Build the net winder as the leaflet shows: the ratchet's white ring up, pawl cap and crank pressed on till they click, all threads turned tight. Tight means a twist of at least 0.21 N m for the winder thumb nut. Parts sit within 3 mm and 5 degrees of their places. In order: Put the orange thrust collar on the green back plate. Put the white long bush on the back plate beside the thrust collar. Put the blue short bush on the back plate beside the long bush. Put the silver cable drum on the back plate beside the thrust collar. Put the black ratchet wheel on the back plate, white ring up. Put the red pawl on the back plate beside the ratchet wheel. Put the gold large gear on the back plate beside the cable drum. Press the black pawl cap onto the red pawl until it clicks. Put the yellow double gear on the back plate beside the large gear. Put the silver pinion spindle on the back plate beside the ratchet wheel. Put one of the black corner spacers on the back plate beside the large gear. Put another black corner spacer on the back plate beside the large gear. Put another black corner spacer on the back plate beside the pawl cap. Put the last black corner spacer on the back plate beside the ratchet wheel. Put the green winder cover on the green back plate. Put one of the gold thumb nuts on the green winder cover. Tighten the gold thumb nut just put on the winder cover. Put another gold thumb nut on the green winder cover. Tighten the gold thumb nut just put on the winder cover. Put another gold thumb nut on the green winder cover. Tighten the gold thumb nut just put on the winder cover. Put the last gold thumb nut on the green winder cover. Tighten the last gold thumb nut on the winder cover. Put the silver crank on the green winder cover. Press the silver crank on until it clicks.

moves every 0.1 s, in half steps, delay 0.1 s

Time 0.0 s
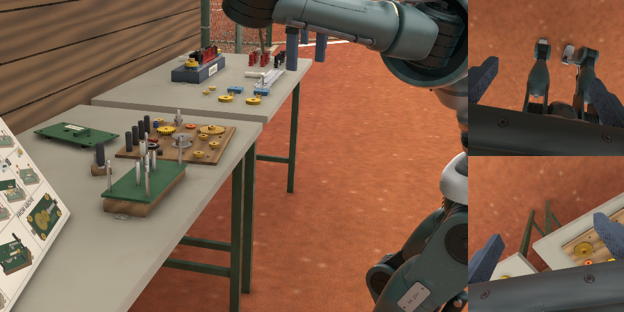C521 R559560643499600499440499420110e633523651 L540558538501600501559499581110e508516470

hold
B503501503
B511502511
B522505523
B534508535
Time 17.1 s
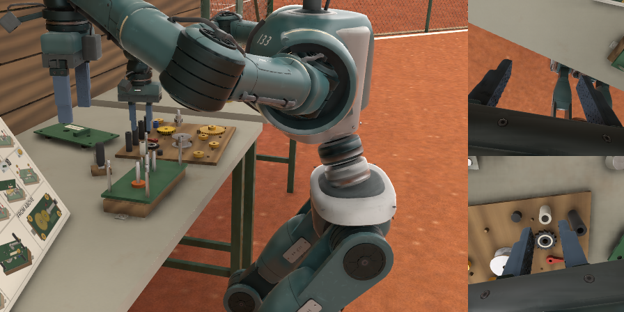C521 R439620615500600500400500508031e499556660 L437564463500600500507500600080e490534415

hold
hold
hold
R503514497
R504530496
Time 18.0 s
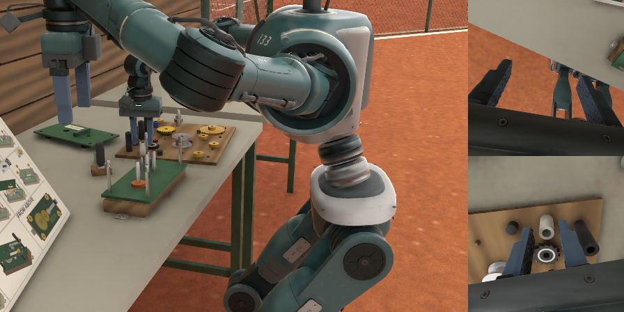C521 R440630614501600500400501508031e498559659 L437564463500600500507500600080e490534415

R500516500
hold
hold
R500500500500500500469
hold
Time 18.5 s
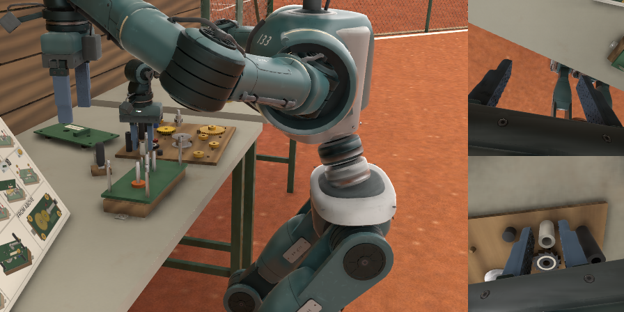C521 R440633614500600500400500508031e498561658 L437564463500600500507500600080e490534415

hold
hold
hold
hold
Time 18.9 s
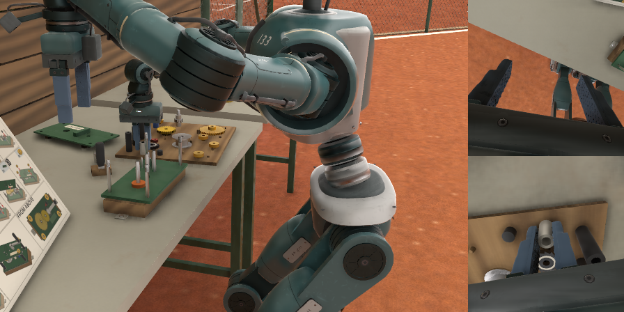C521 R440633614500600500400500508016e498561658 L437564463500600500507500600080e490534415

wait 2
R500484500
R500464500
R500438497
R501418493
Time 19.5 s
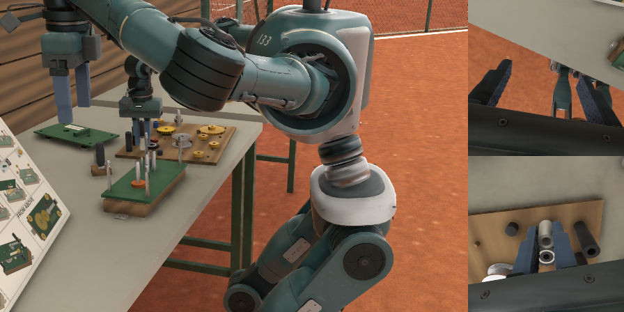C521 R440628614500600500400500508016e498560659 L437564463500600500507500600080e490534415

R503408481500500500500
R506406467e491462495 Le500500500
R513418444
R517436426500500500500
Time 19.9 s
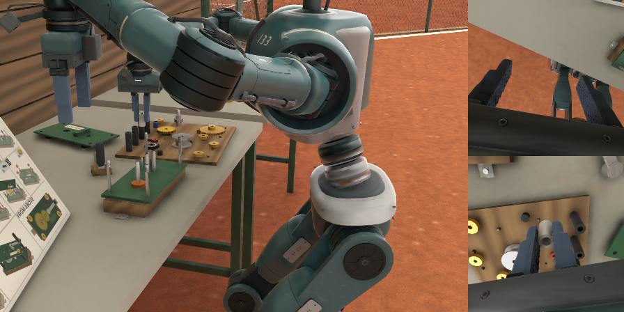C521 R441609609500600500400500508016e498553659 L437564463500600500507500600080e490535415

R519462409
R520484402
R523496396
R521500397e445492444
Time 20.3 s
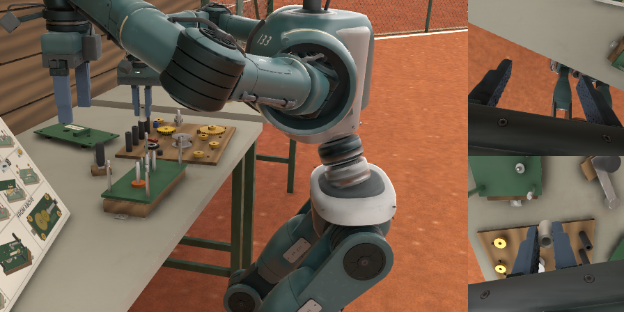C521 R445601589500600501400500508016e489549652 L437564463500600500507500600080e490534415

R523502396499498501500e447492440
R523502399e449490434
R522506403
R516510414
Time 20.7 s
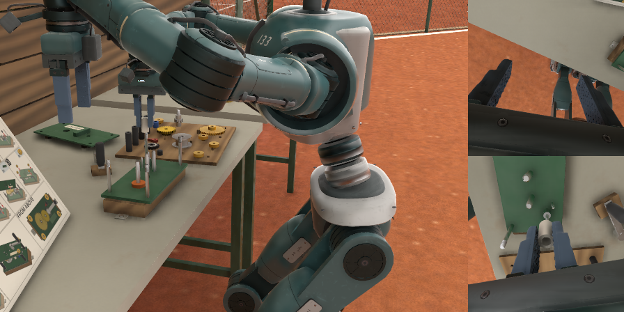C521 R449602567499600500400499507016e477548639 L437564463500600500507500600080e490535415

R513516439
R508518464
R504512484
hold
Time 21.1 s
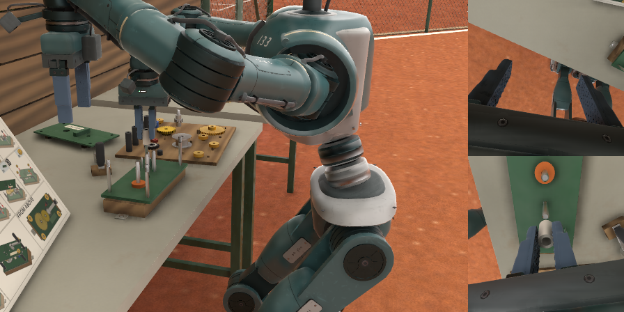C521 R452605556500600500400500507016e470549629 L437564463500600500507500600080e490535416

hold
hold
R499512501
R499524501
R499526501
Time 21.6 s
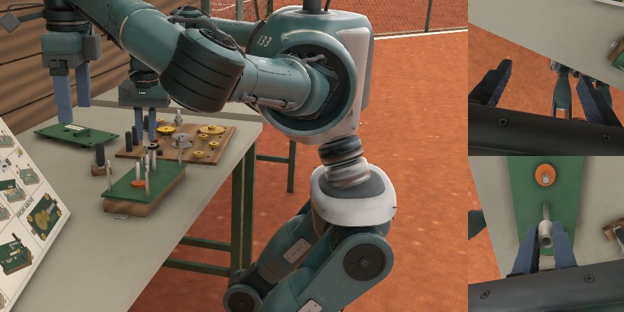C521 R451606555500600500400500507016e470549628 L437564463500600500507500600080e490535416

R500520500
R500516500
R500516500
R500516500
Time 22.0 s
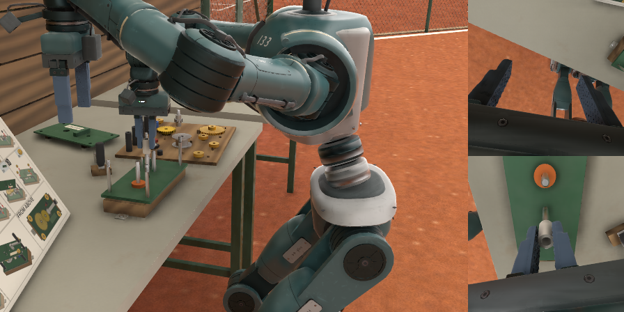C521 R451611556500600500400500507016e470552628 L437564463500600500507500600080e490535416

R500522500
R500532500
R500540500
R501544499
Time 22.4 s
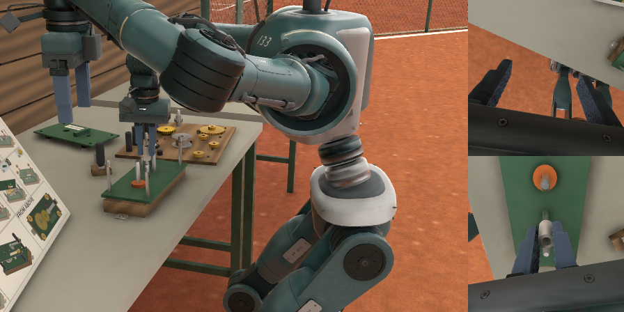C521 R451616555500600500400500507016e470554628 L437564463500600500507500600080e490535416

R500546500
R500536500
R500524500
R500512500
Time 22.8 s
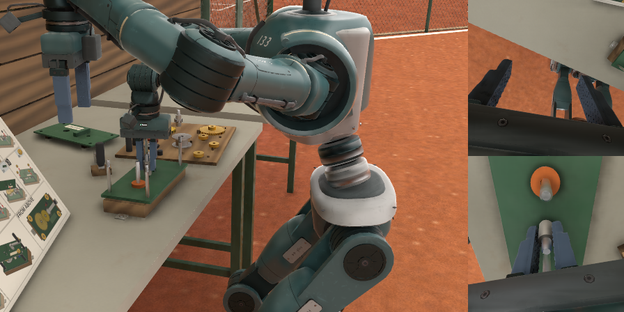C521 R451625555500600500400500507016e470559628 L437564463500600500507500600080e490535416

hold
hold
R500502500500500500510
R500502500500500500507
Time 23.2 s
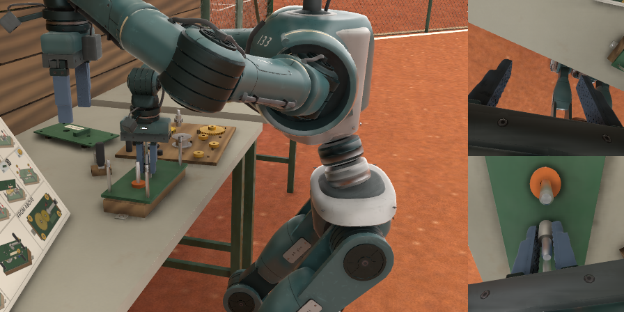C521 R451626555499600500400499507016e470560627 L437564463500600500507500600080e490535416

hold
hold
R500488500
R500470500499500499500
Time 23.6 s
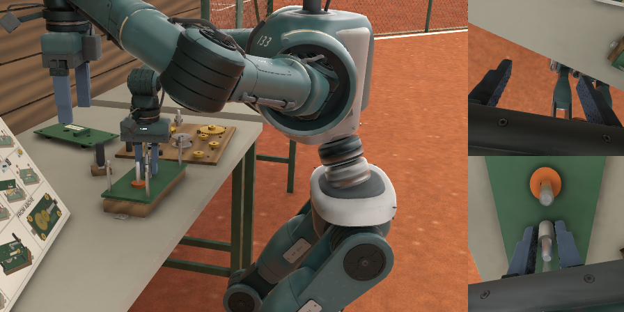C521 R451626555499600500400499507023e470560627 L437564463500600500507500600080e490535416

R500446503
R499424510
R494424533500500500507
R493448570
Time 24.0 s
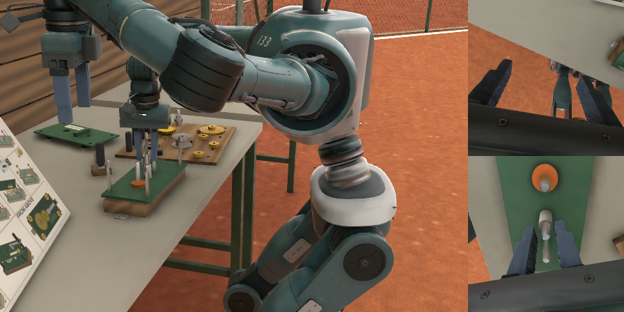C521 R451616556500600499400500507023e470555629 L437564463500600500507500600080e490535416

R490472599501500499500
R489488609e560486583
R489496609e562492574
R489498609
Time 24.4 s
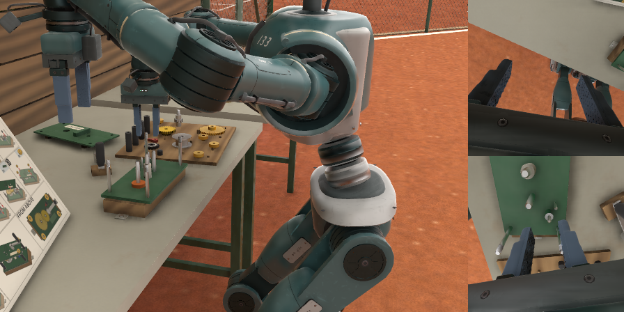C521 R450608575500600500400500507030e480551643 L437564463500600500507500600080e490535416

R489502609
R489502609
R490500608
R489500609
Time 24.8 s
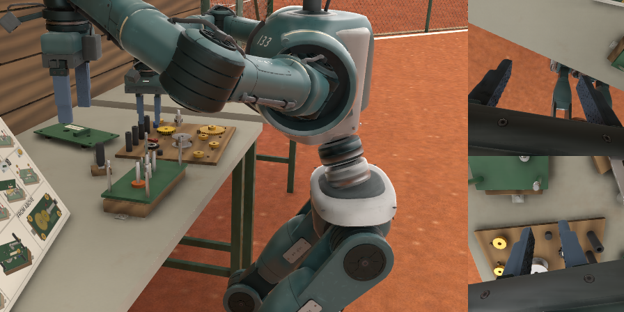C521 R448608598500600500400500507030e495551657 L437564463500600500507500600080e490535416

R489500609
R487500608
R487500608e546496521
R489500609
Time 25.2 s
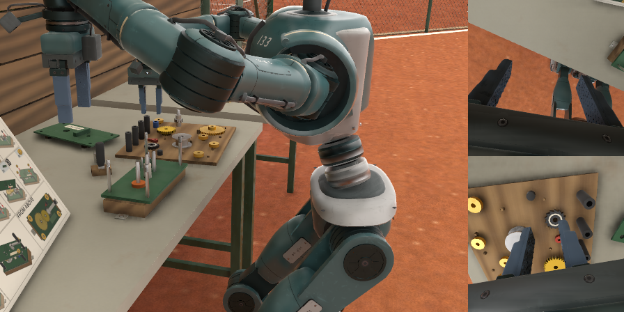C521 R446608621500600500400500507030e508553664 L437564463500600500507500600080e490535416

R489500609
R489502609
R489502607
R489504609501500499500
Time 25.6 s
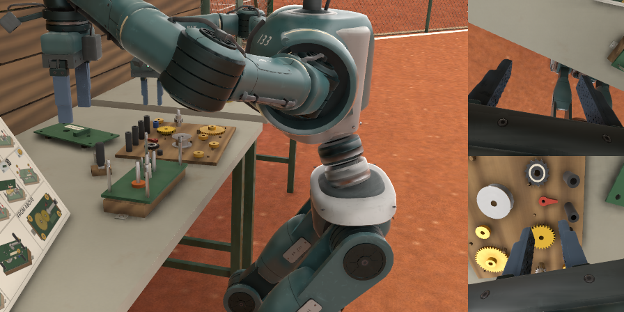C521 R444608645500600500400500507030e515552667 L437564463500600500507500600080e491535415

R489516604
R490538597500500500500
R492560580
R495576555
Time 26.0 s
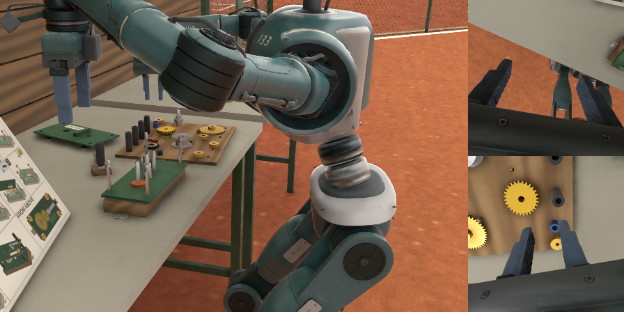C521 R442612667501600499400501507030e517554667 L437564463500600500507500600080e491535415

R496576531
R498560511e487510496
R499536501
hold
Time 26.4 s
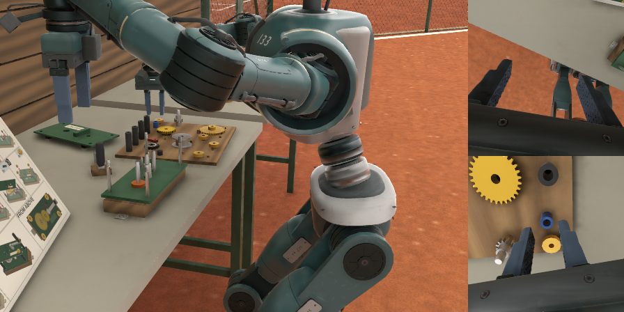C521 R441627675501600500400501507030e514557667 L437564463500600500507500600080e491534415

R500502500
hold
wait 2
R500508500
R499518501
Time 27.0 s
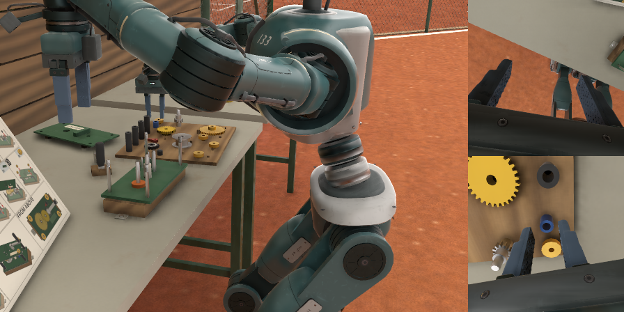C521 R441628675500600500400500507030e514557666 L437564463500600500507500600080e490534415

R499528501
R500530500
R501524499
R500516500
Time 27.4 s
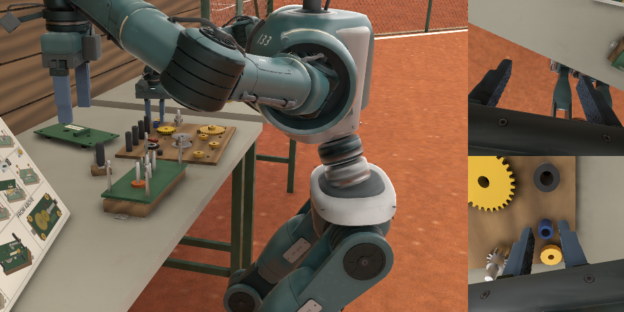C521 R441633675500600500400500507030e513559666 L437564463500600500507500600080e490534415

R500510500
hold
hold
R500498500500500500469
